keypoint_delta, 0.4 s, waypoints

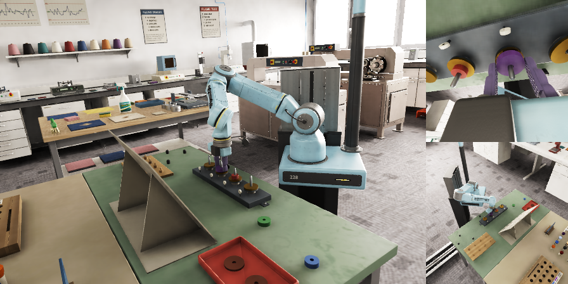R 9 420 1038, 0 100 1, -53 0 85, 43. Base. Camera 481, -2 29 96, 100 8 0

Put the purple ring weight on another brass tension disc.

R500502501508500485493501512 B500500500
